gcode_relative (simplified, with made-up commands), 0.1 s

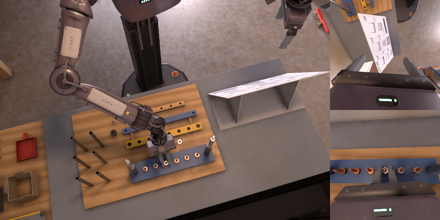R 594 -204 57, 57 -7 -82, -13 -99 0, 16. L 464 299 475, 0 0 -100, -86 50 0, 110. Base. Camera 831 -284 1216, -36 15 -92, 45 89 -3

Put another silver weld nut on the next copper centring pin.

T1 G91 G1 X-0.2 Y-0.5 Z0.1 A0.0 B0.0 C0.0 S31.3
